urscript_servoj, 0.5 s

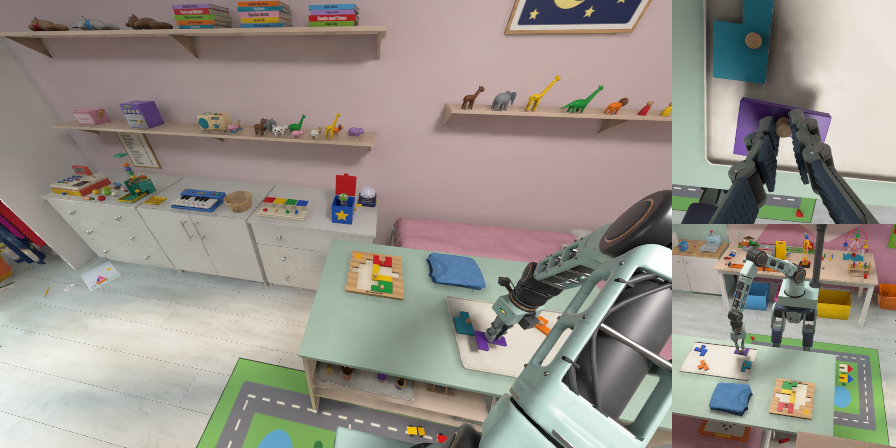R joints 42 50 9 99 -13 32 -47, 446 -293 84, 0 0 -100, 38 -92 0, 14. Torso joints 441. Base. Camera 5 150 811, 78 14 -61, 17 -98 0
servoj([0.7309, 0.8685, 0.1564, 1.7291, -0.2312, 0.5580, -0.8243])
rq_move(229)
set_torso([0.441])
set_base([0.000, 0.000, 0.0000])

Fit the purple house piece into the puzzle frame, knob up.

servoj([0.4761, 0.7926, 0.0835, 1.7523, -0.1091, 0.6038, -0.4129])
rq_move(236)
